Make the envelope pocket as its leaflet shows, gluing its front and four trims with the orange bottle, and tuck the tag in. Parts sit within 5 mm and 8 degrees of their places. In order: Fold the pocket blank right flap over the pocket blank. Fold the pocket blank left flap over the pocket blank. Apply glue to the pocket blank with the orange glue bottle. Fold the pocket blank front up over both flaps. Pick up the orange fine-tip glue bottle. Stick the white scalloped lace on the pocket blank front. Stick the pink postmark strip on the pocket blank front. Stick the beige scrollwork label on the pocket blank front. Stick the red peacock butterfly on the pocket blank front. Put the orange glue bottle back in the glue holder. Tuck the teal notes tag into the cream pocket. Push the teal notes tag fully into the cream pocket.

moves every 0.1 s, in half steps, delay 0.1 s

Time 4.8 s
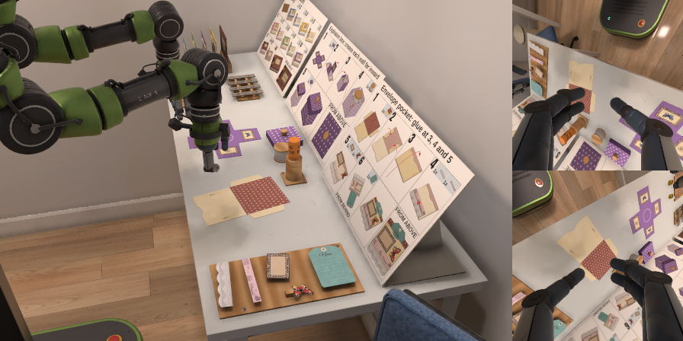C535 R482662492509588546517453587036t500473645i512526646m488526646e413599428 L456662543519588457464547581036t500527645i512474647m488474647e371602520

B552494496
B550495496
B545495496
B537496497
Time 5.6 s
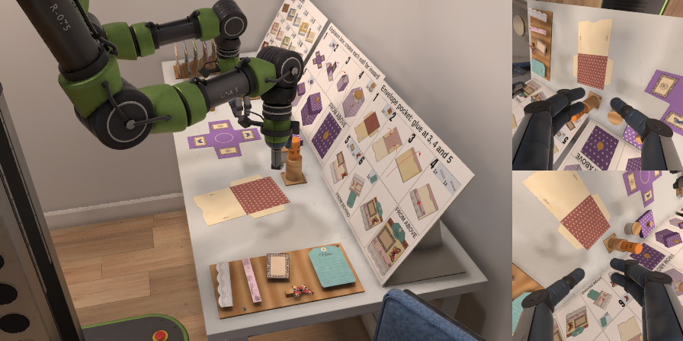C535 R512662494509588546518453586036t500473645i512526646m488526646e441599430 L487662544518588457465547581036t500527645i512474647m488474647e400602523

hold
hold
L504502500
hold
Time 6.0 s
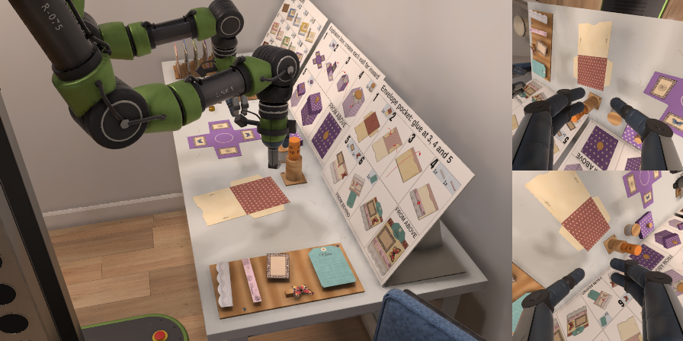C535 R511662493510588546518453586036t500473645i512526646m488526646e441599430 L485662544519588457465547581036t500527645i512474647m488474647e401602523

hold
hold
hold
hold
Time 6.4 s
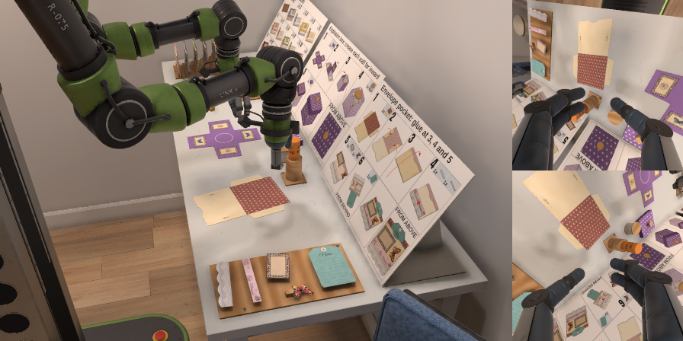C535 R512662493509588546518453586036t500473645i512526646m488526646e441599430 L486662544518588457465547581036t500527645i512474647m488474647e401602523

R497504499e503506501 L497504499e503506501
R500520500e503518503 L500520500e504520500
R502538499e503536501 L502538499e504536500
R501554497e503546501 L502554499e503548501
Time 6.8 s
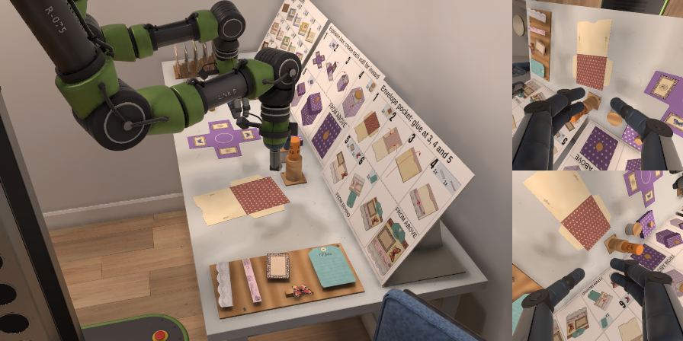C535 R511665494509588546518453586036t500473645i512526646m488526646e441601430 L486665545518588457465547581036t500527645i512474647m488474647e401605523

R499560498e503552501 L499560498e503552501
R497558499e501552502 L497556497e500552500
R497552499e501552502 L495552498e500552500
R497548499e501552502 L497548499e502552499
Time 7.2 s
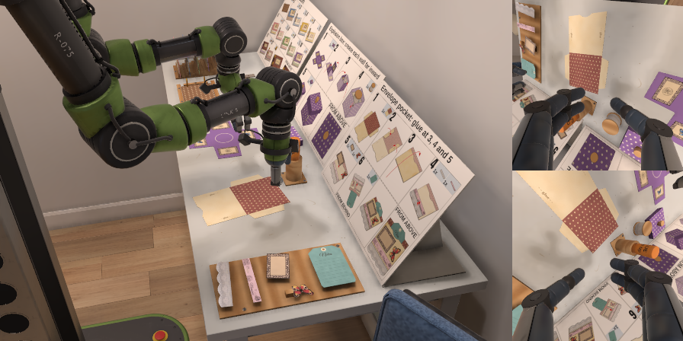C535 R512676494510588546518453586036t500473645i512526646m488526646e441611430 L486676544518588457465547581036t500527645i512474647m488474647e401614523

R497540499e500552500 L497542499e503552501
R497526499e500540500 L499526498e503540501
hold
hold
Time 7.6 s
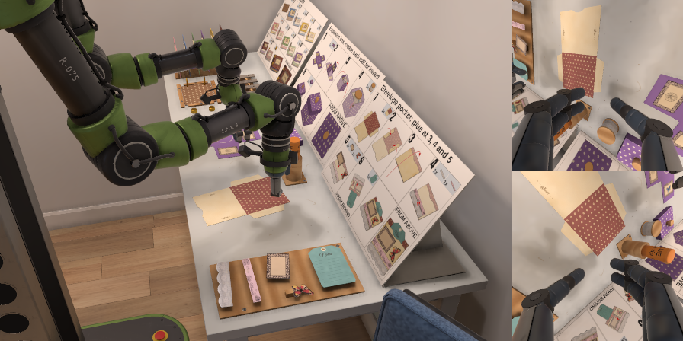C535 R512681494510588546518453586036t500473645i512526646m488526646e441618430 L486681544518588457465547581036t500527645i512474647m488474647e401622523

hold
hold
hold
R493520526 L506518472
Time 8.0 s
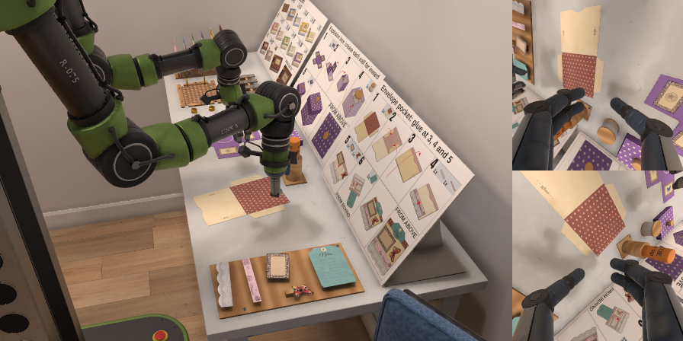C535 R511681493510588546518453586036t500473645i512526646m488526646e441618430 L486681544518588457465547581036t500527645i512474647m488474647e401622523

R490538556 L512538444
R485552577 L516552422
R485550577 L515552423
R487534555 L510536444
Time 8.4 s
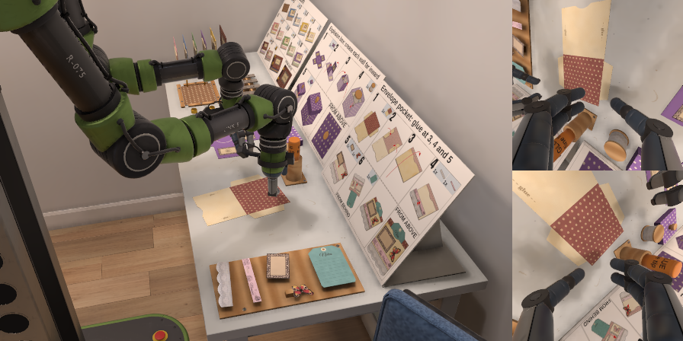C535 R510689505509588546518453586036t500473645i512526646m488526646e445615437 L489689534518589457465546581036t500527645i512474647m488474647e401622523

hold
hold
hold
hold
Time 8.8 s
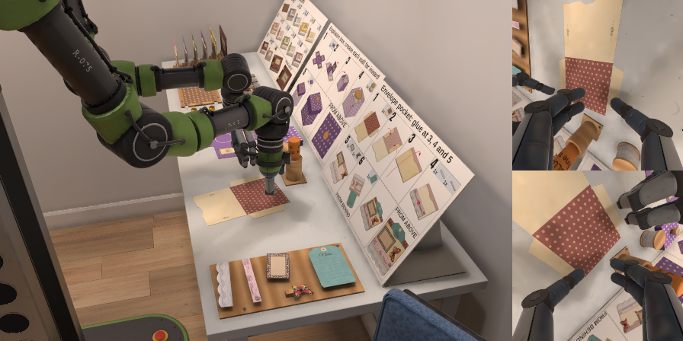C535 R509691508510588546518453586036t500473645i512526646m488526646e446615439 L489691530518588457465547581036t500527645i512474647m488474647e401622523

hold
hold
R500500500
R502500499
hold
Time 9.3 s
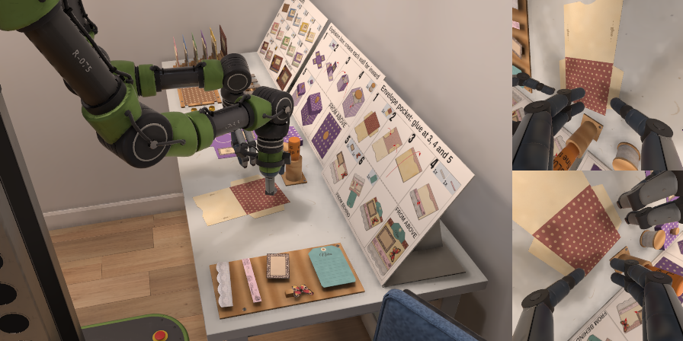C535 R509691508509588546518453586036t500473645i512526646m488526646e446614439 L489691530518588457465547581036t500527645i512474647m488474647e401622523

hold
hold
R499520503 L501522502
R500540504500502500500 L502542506500502500500
R500550506 L503550507
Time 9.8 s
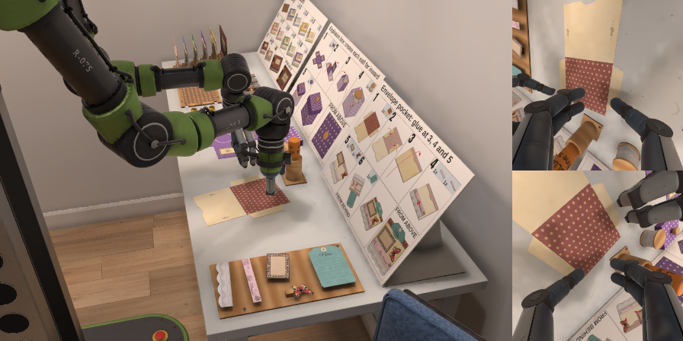C535 R509693508510588546518453586036t500473645i512526646m488526646e447614440 L489693530518588457465547581036t500527645i512474647m488474647e402622523

R500542504 L502542506
R501532502 L501532502
R497526499 L500524500
R497516497 L497514499
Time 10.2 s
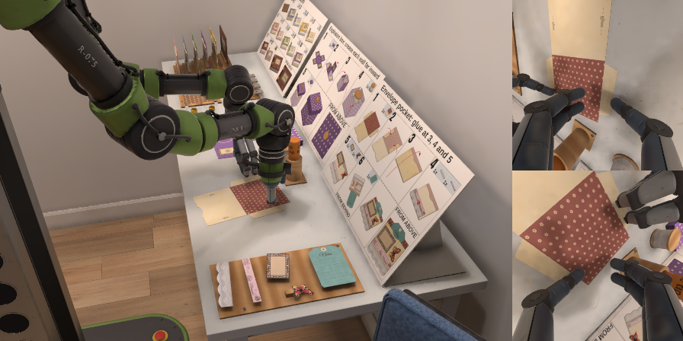C535 R510701510510588546519453586036t500473645i512526646m488526646e449612443 L490701531518588457466547581036t500527645i512474647m488474647e404621523

L497506499
hold
R498504501500500500500t500496501
Lt500502501
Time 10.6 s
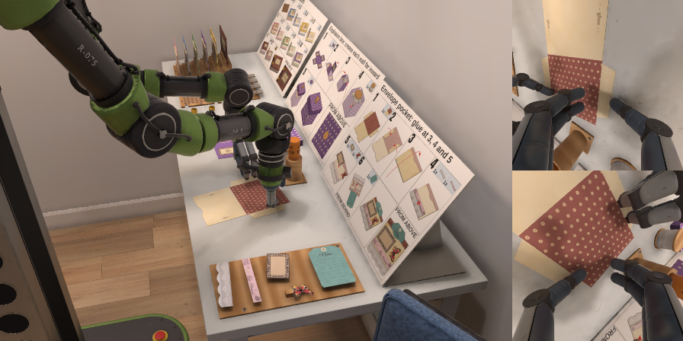C535 R509702509510588546519453586033t500476644i512526646m488526646e450612443 L490702531518588457466547582034t500526645i512474647m488474647e405621523

Rt500495502 Lt500503501
Rt500495502 L499504498
R497504499t500494502 L499506498t500504501
Rt500494502
Rt500494502 L499506498t500505501
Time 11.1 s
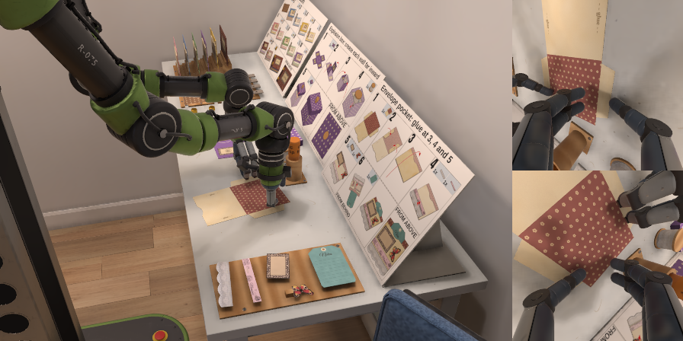C535 R509701509510588546519453586034t500475645i512526646m488526646e450612443 L490702532518589457466546582033t500525645i512474647m488474647e405621523

Rt500493502
Lt500506502
Lt500507502
Rt500492502 L499504496
L494502496t500508502
Rt500491502 L491498493
L492498490t500508502
L495500487t500508502
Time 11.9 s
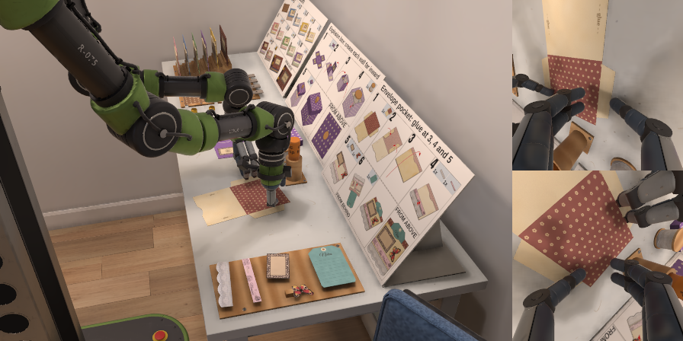C535 R510701509510588545519453586035t500474645i512526646m488526646e450612443 L490701531518589457466546582036t500527646i512474647m488474647e404622523

Rt500491502 L500502485t500507501
Rt500490502 L500504483
hold
Lt500502501
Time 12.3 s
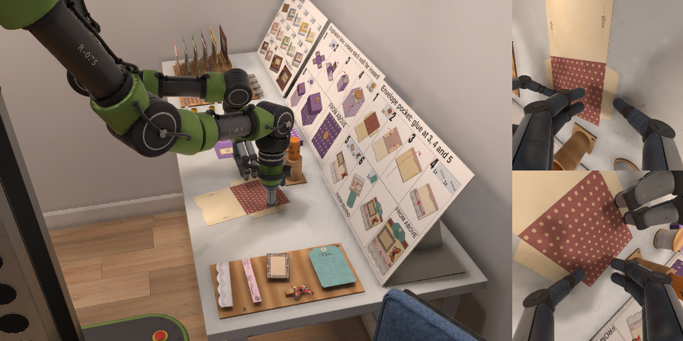C535 R510701509510588546519453586035t500474645i512526646m488526646e450612443 L490701529518589458466546582040t500531646i512474647m488474647e404621523

Rt500490502 L499502492t500501501
L499498492497500499500
L499492492t500500501
Rt500489502 L500488494t500499500
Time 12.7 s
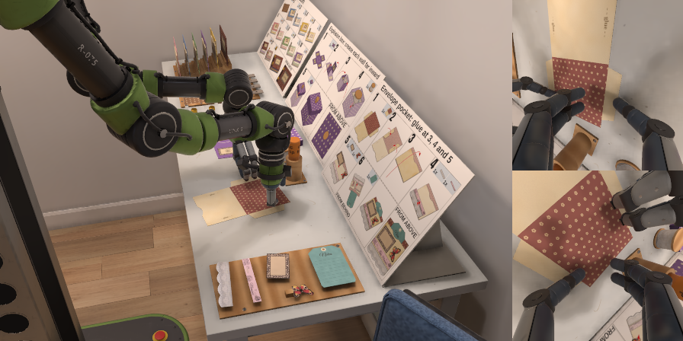C535 R510701510510588546519453586035t500474645i512526646m488526646e450612443 L490701529518589457466546582040t500531647i512474647m488474647e404622523

L503484490t500497499
L504484488t500497499
L506486483
L506488478
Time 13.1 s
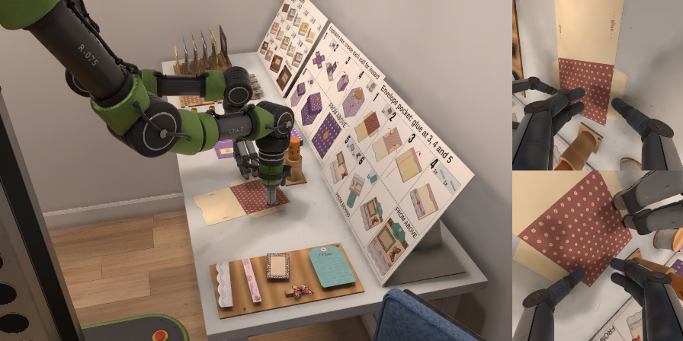C535 R510701510510588546519453586036t500473646i512526646m488526646e450612443 L491698527518588457466547581037t500528646i512474647m488474647e403622523

L509492475
L509498475
L510508477
Rt500488501 L507514480
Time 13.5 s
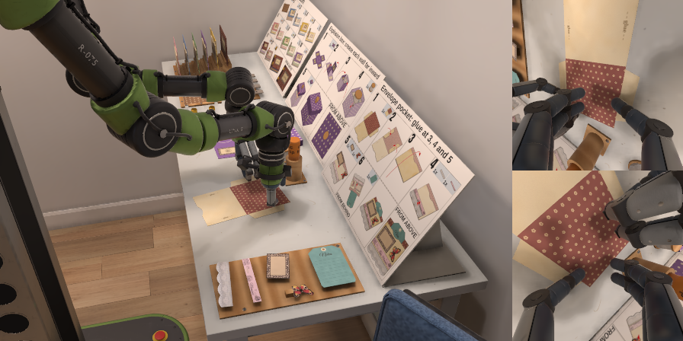C535 R510701510510588546519453586036t500473646i512526646m488526646e450612443 L492698523519588457466547581037t500528646i512474647m488474647e404621522

L501516493
L495514504
Rt500489502 L493508514
L493508514
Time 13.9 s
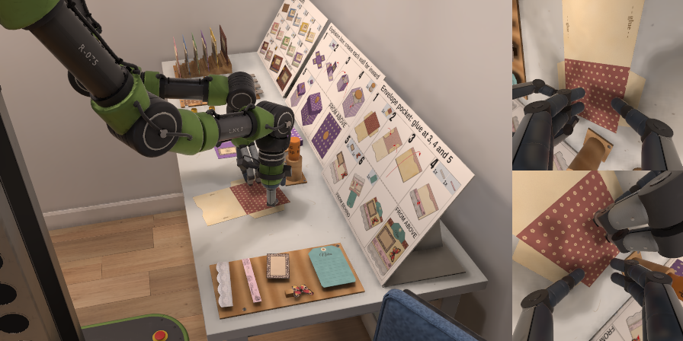C535 R510701510510588546519453586036t500473645i512526646m488526646e450612443 L492700523518588457466547581037t500528646i512474647m488474647e405621522

L496510510
L497514503
L498516501
L499518498t500501500
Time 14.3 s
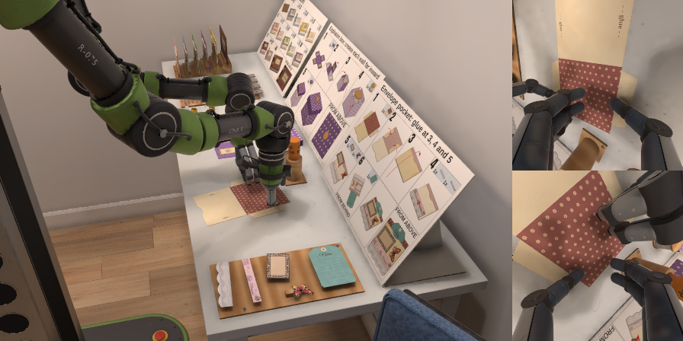C535 R510701510510588546519453586037t500472645i512526646m488526646e450612443 L492702524518588457466547581034t500525645i512474647m488474647e405621523

L500518496t500503501
Lt500505502
Rt500490502 Lt500507503
Lt500509503
L500512496t500511504
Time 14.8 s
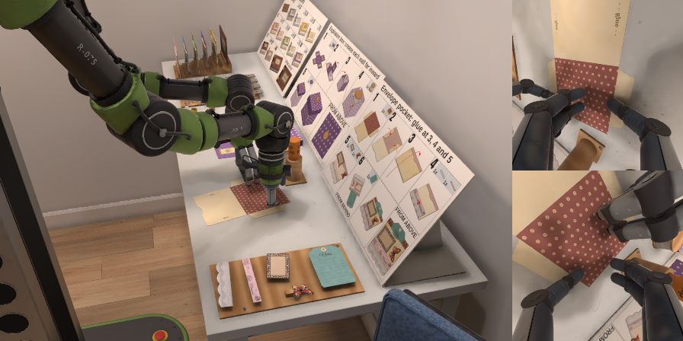C535 R510701510510588546519453586037t500472645i512526646m488526646e450612443 L492702525518589458466546582030t500521644i512474647m488474647e406621523

L499510496t500512504
L500506496t500513504
R497508497 L500500494t500515504
R498500501t500490502 L500496494t500515504
R498492505t500490503 L500490494t500515503
R495484504 L499482496t500514502
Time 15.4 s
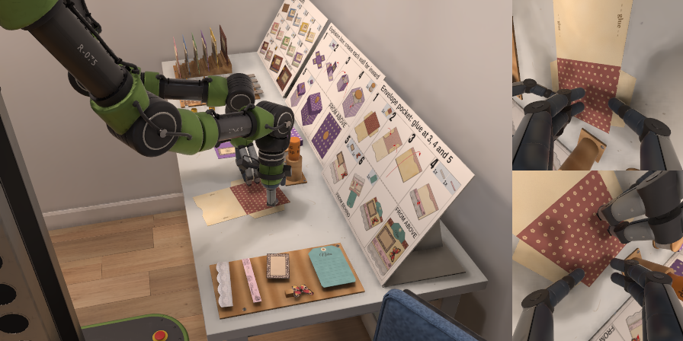C535 R510701510510588546519453586038t500471646i512526646m488526646e450612443 L492701524518589457466547582034t500525646i512474647m488474647e405621523

R492474501 L497472499
R488460492t500497500 L494458507t500506500
R492450486t500505498 L492450512t500495499
R494462485t500508497 L493460509t500491498
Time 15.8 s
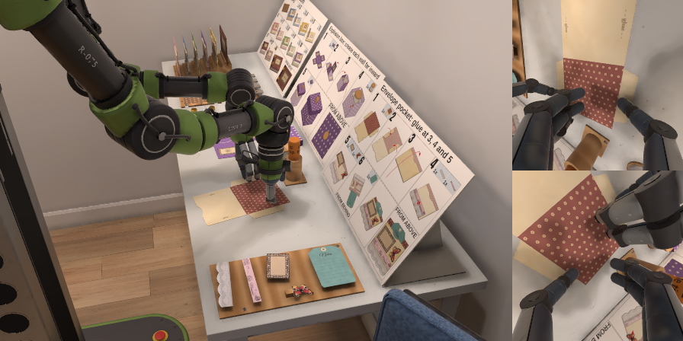C535 R509696510510588546519453586045t500464648i512526646m488526646e447614441 L492696525518588457466547581046t500537647i512474647m488474647e403622522

Rt500507498 Lt500492499
R499494496 Lt500495499
Rt500502500 L500500500
hold
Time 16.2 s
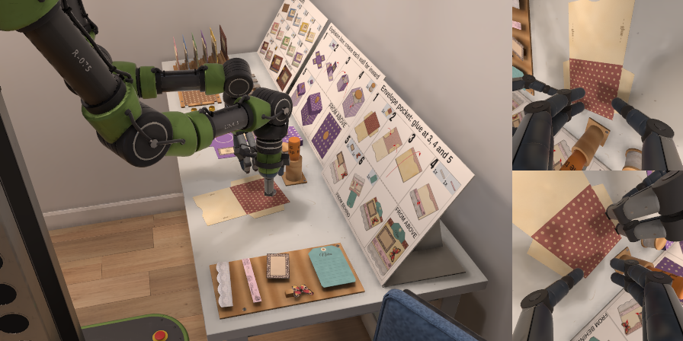C535 R508692509510588546519453586037t500472645i512526646m488526646e446614439 L491692526519588457466547581037t500528646i512474647m488474647e402622522

R496496495500496500500 L493496499
R487482484500476500500 L464482497
R477468468500456500500 L443470497
R470472456500440500500 L477478496
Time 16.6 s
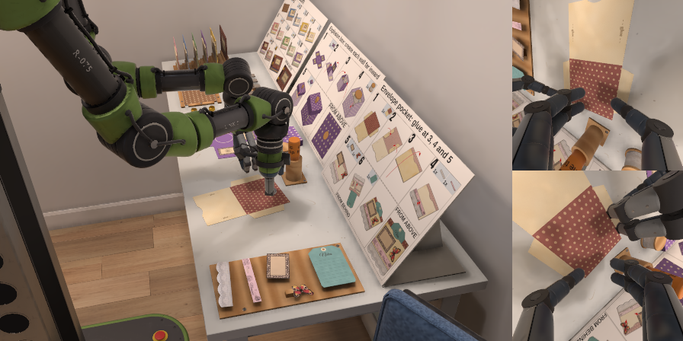C535 R508691507506588546512453588037t500472646i512526646m488526646e444615437 L488691526518588457466547581036t500528645i512474647m488474647e397622522

R465488451500434500500 L535498497
R466516453500434500500 L584520499
R472536457500438500500 L595528501
R481534469500456500500 L570522502
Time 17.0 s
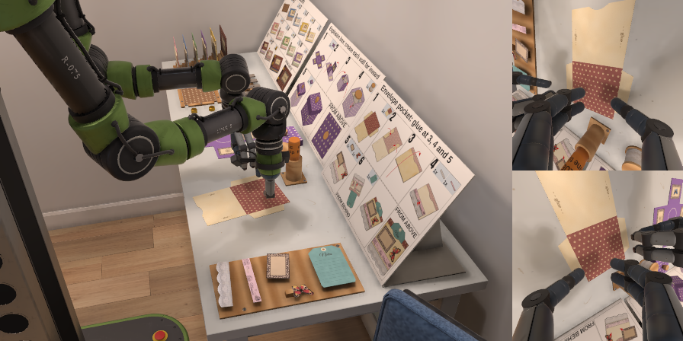C535 R501689499488588545478453586037t500472646i512526646m488526646e440618432 L494691526518588457466547581036t500528645i512474647m488474647e408621523

R487518484
hold
R493498499
hold
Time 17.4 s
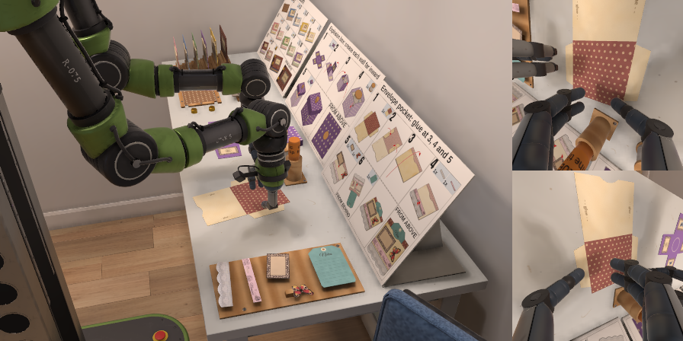C535 R500693496482588543466453581037t500472646i512526646m488526646e439618431 L501693526518588457466547581036t500528645i512474647m488474647e412620524

L499500498
hold
hold
R500500500
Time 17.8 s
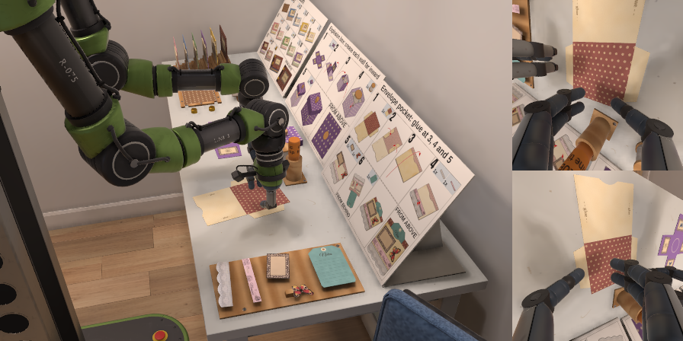C535 R500693496482588543466453582037t500472646i512526646m488526646e440618431 L501693526518588457466547581036t500528645i512474647m488474647e412620524

hold
hold
hold
hold
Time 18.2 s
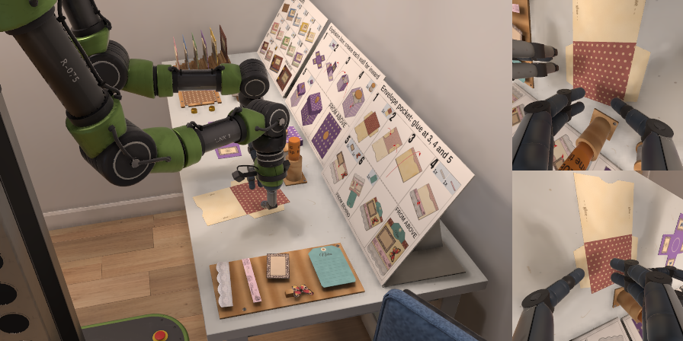C535 R500693497482588543466453582037t500472646i512526646m488526646e440618431 L501693526519588457466547581036t500528645i512474647m488474647e412620524

R504518499 L504518499
R507536497 L508536499
R507542495 L508542499
R503534497 L506534498
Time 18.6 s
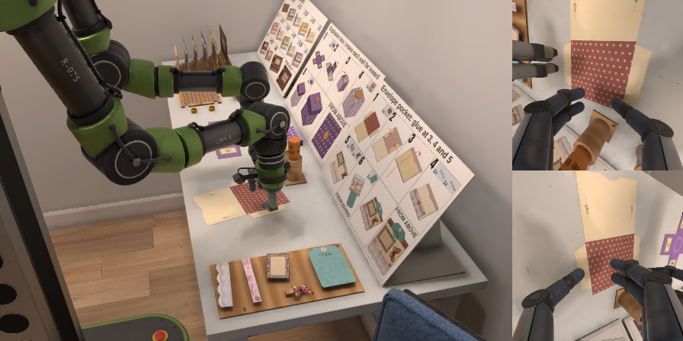C535 R500697496482588543466453582037t500472646i512526646m488526646e441617432 L501697526518588457466547581036t500528645i512474647m488474647e414620524

R499524498 L501526497
R497520499 L499520498
R497512499 L497512499
L497508499
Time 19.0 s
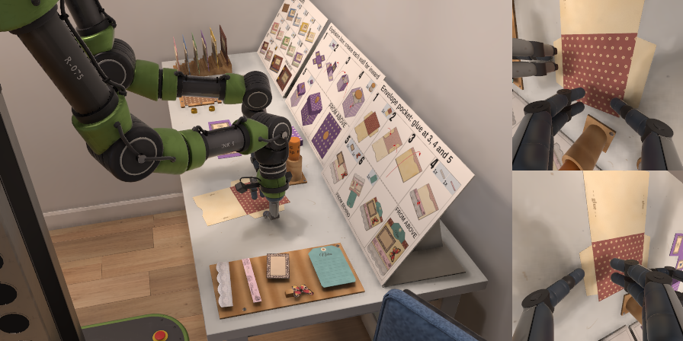C535 R501701496482588543466453581036t500473645i512526646m488526646e442617433 L502701526518588457466547581034t500526645i512474647m488474647e416620524

hold
Lt500503501
Lt500504502
Rt500497501 Lt500505502
R496500506 Lt500506502
R496500510t500496501
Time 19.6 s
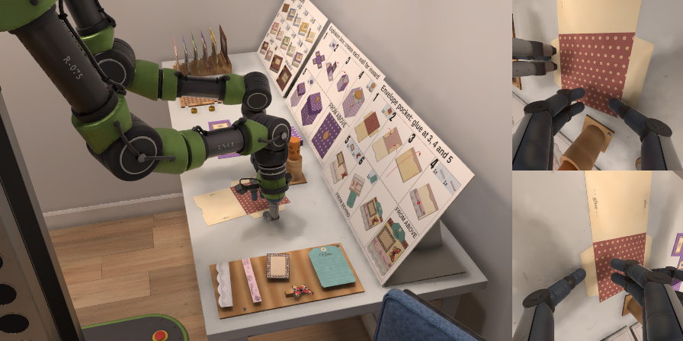C535 R501702496482589543466454582034t500475645i512526646m488526646e443617433 L502702526518589457466546582033t500524645i512474647m488474647e416620524

R493500516 Lt500507502
R493500516
R494502511t500497501 Lt500508502
R495502509 Lt500508502
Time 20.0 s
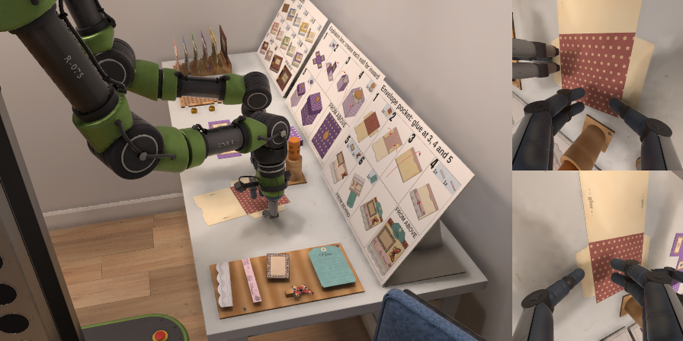C535 R500701498482589543466454582038t500471645i512526646m488526646e443616434 L502702526518589457466546582034t500525645i512474647m488474647e416620524

R496500506t500500501 Lt500509502
R496496506
R496492506t500502500
R494490507t500503500 Lt500509502
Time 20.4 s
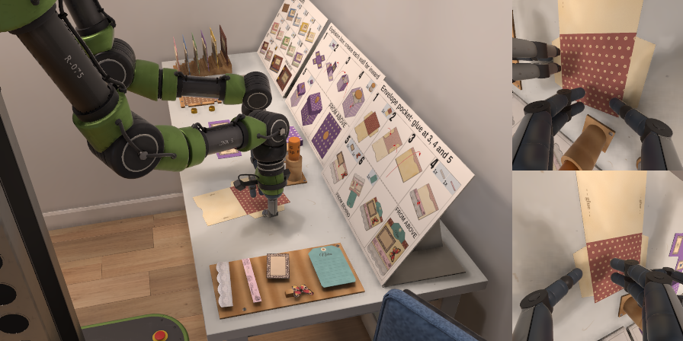C535 R500700499482589542466454582040t500469646i512526646m488526646e443617434 L502702526518589458466546582034t500525645i512474647m488474647e416620524

R495486509t500505499
R493482514t500506499 Lt500510502
R493482520t500507499
R492486523t500502499 Lt500510502
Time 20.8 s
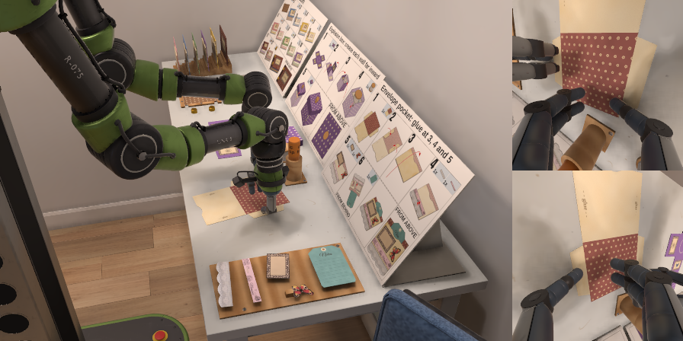C535 R499698500482589543466453582036t500473646i512526646m488526646e442617435 L502701526518589457466546582035t500526645i512474647m488474647e416620524

R491494525
R488500524t500499500 Lt500511503
R489508522
R491512516
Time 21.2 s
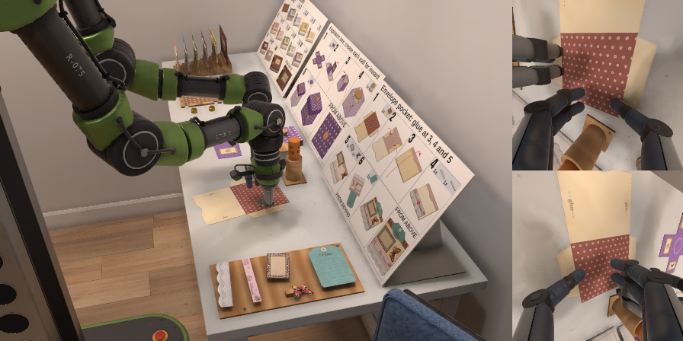C535 R498697505482588543466453582036t500473645i512526646m488526646e443616437 L502701526518589457466546582035t500526645i512474647m488474647e416620524

R498516505 Lt500511502
R502514495
R505510485 Lt500512502
R506506483
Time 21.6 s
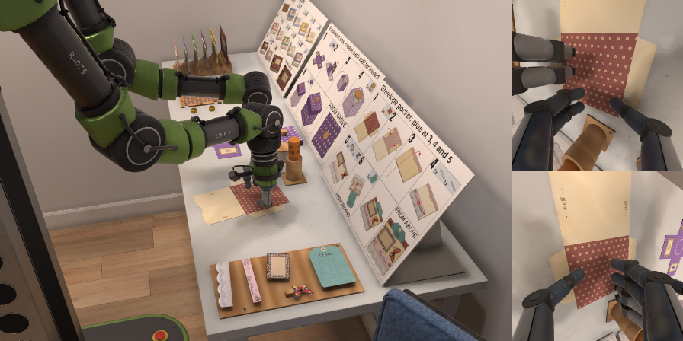C535 R497700505482588543466453582036t500473645i512526646m488526646e443616437 L502701526518589457466546582035t500526646i512474647m488474647e416620524

R504508488
R502514495
R499518498
R500520500
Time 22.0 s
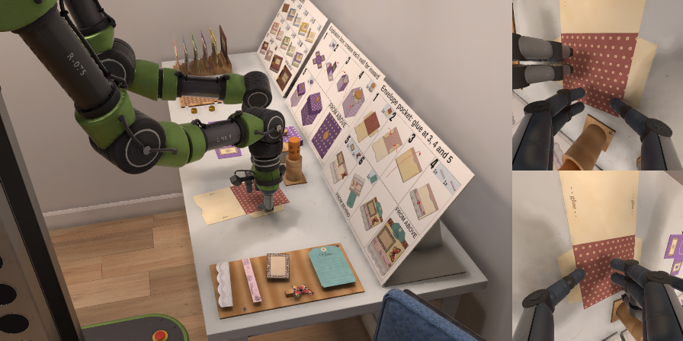C535 R498701503482588543466453582034t500475645i512526646m488526646e444616437 L502701526518589457466546582036t500527646i512474647m488474647e416620524

R498518501t500496501 Lt500512501
Rt500494502
Rt500492503
Rt500490503
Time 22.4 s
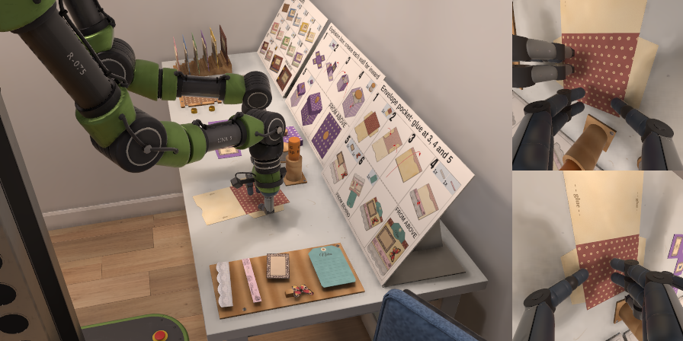C535 R498702503482589543466454582030t500479643i512526646m488526646e444615437 L502701526519589457466546582037t500528645i512474647m488474647e416620524

R497512503t500489504
R498510501t500487504 Lt500511502
R496506501t500486504
R496502501t500485504 L497508499
R497496503t500485504 L499502496
R496492501t500485504 L499494492
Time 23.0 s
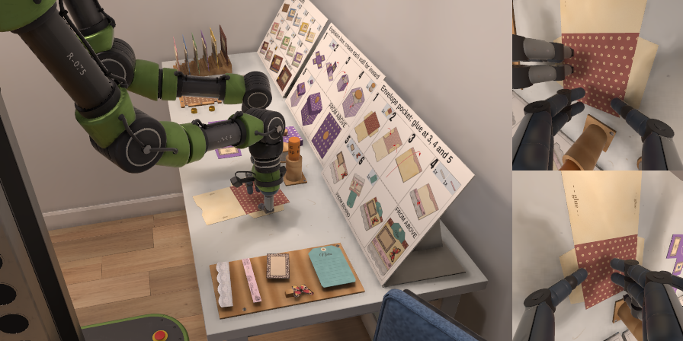C535 R498701503482589543466454582034t500475645i512526646m488526646e444616437 L502701526519588457466547582037t500528645i512474647m488474647e416620524

R498482501t500486503 L501484491
R499472496t500488502 L500474494t500509502
R501458491t500493500 L495460504t500505501
R500450485t500505498 L492450512t500494499
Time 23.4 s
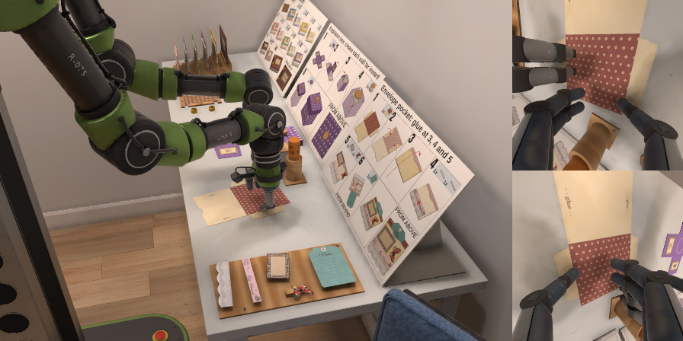C535 R498697503482588543466453582047t500462648i512526646m488526646e442617436 L503697525518588457466547581047t500538647i512474647m488474647e415620524

R501462487t500509498 L492460512t500491498
Rt500508498 Lt500491499
Rt500505499 Lt500495499
hold
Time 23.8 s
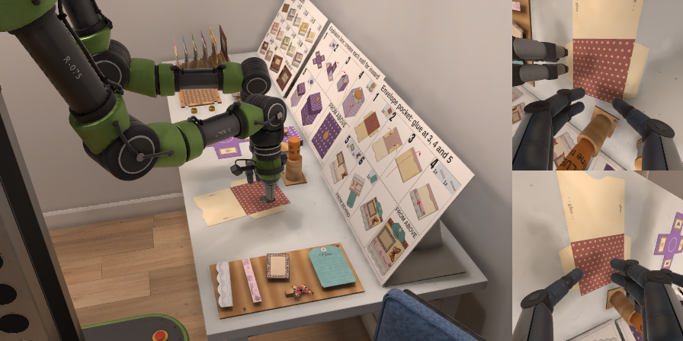C535 R499692502482588543466453582038t500471646i512526646m488526646e441617434 L502692526519588457466547581037t500528646i512474647m488474647e413620524

hold
hold
hold
R495498498
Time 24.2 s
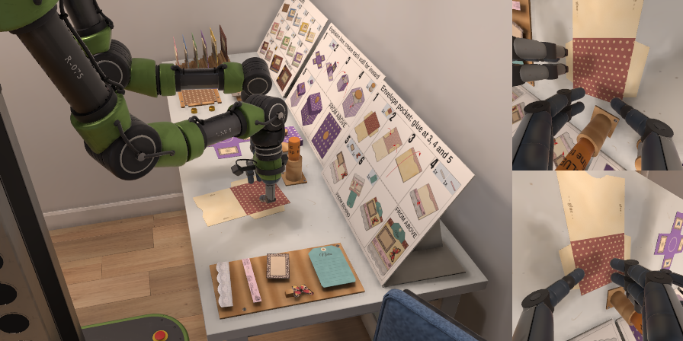C535 R499692502482588543466453582037t500472646i512526646m488526646e441617434 L502693526518588457466547581036t500527645i512474647m488474647e413620524

R495498498
R495498498
hold
hold
hold
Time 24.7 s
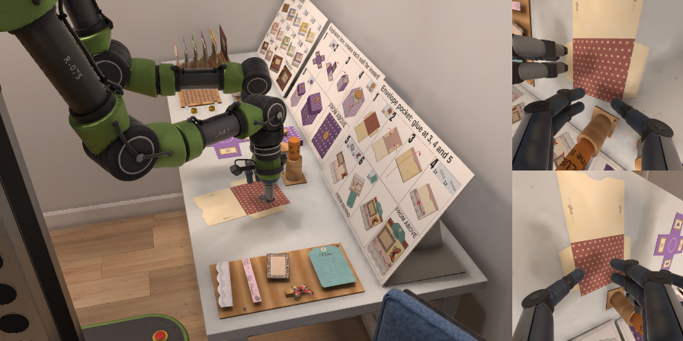C535 R498692502482588543466453582037t500472646i512526646m488526646e441617434 L502693526518588457466547581036t500527645i512474647m488474647e413620524

R507502475 L500502494
R517506457 L502504488501502502500
R517506457
hold
L499500496500500500500
